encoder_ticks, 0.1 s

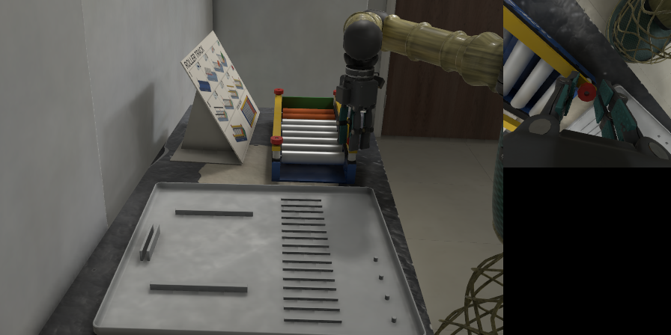R joints 93 63 99 141 -80 -96 -123, 463 -209 870, 0 -1 -100, -38 93 -1, 38. Torso joints 478. Base. Camera 720 989 1335, -1 -91 -41, -100 1 1
3108,2765,3169,3658,1135,953,646,38,478,0,0,2048

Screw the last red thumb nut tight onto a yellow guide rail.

3093,2766,3184,3656,1135,950,360,38,479,0,0,2048
